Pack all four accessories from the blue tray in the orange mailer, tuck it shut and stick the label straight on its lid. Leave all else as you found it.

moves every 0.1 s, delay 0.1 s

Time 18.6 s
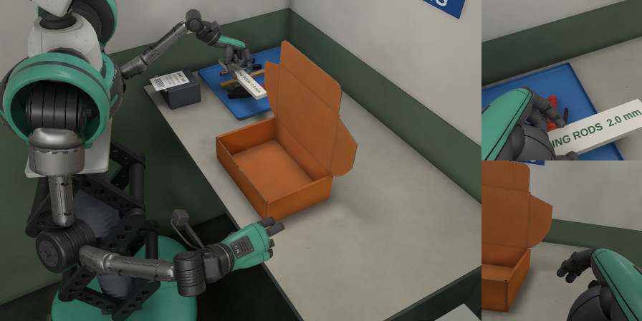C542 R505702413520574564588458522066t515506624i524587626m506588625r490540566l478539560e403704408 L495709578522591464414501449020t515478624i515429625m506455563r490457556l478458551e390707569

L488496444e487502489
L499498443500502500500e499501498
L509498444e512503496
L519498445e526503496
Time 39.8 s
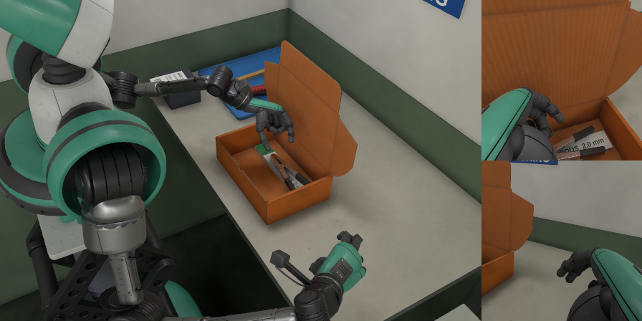C542 R542702400498574567576458549066t515506624i524587626m506588625r490540566l478539560e448704363 L521703490527582449412500453040t515490625i516414627m506456588r490460566l479461559e411692535

Li505489498m502455518
Li503495499m501475502
Lm500489499
Lm500493500
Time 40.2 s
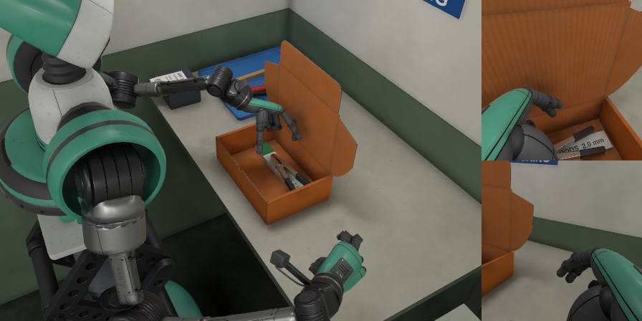C542 R542702400498574567576458549066t515506624i524587626m506588625r490540566l478539560e448704363 L521703490527582449412500453096t515511623i523396625m506402626r490460566l479461559e411692535

L499500503500499500500t500492501i500505501m500507500
L496501509500496500500t500486501i500512501m500513500
L491502518501492501500t500485501i500514501m500512500
L484503530501487502500t500488500i500511500m500511500
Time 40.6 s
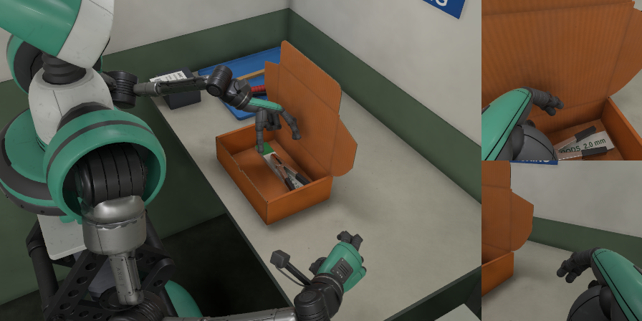C542 R542702400498574567576458549066t515506624i524587626m506588625r490540566l478539560e448704363 L521703491527582450412500452094t515508624i524398625m506400625r490460566l479461559e410692535

L479503541501483503500t500487500i500511500m500512500
L477504547501481503500t500493500i500511500m500511500
L477504548501480503500t500494500i500504500m500505500
L478505549501479503500t500497500i500504500m500503500e477495510
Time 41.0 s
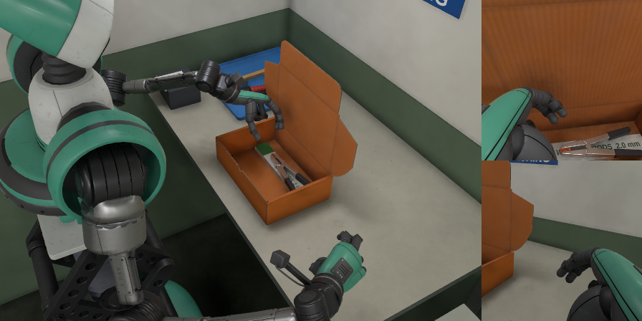C542 R542702400498574567576458549066t515506624i524587626m506588625r490540566l478539560e448704363 L514705506535584458425498434058t515489624i524416626m506417625r490460566l479461559e401692538

L480506549502479504500t500495500m500502500r500500499e480494510
L483506551502479504500t500501500i500501500m500501500r500499500
L485505551502480503500t500496500i500503500m500503500r500500499
L487507551501480503500t500501500i500501500m501500500r500500501
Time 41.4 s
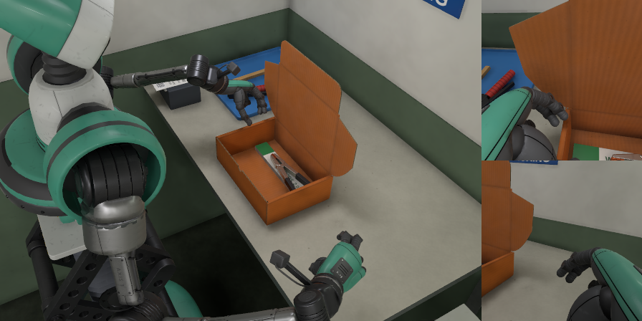C542 R542702400498574567576458549066t515506624i524587626m506588625r490540566l478539560e448704363 L506707527542586470447496415051t515486624i524420626m506420625r490460566l479461559e393690541

L489508551502479503500
L492508551502479504500m500499500e501497503
L494508552502479504500
L496508553501479503500
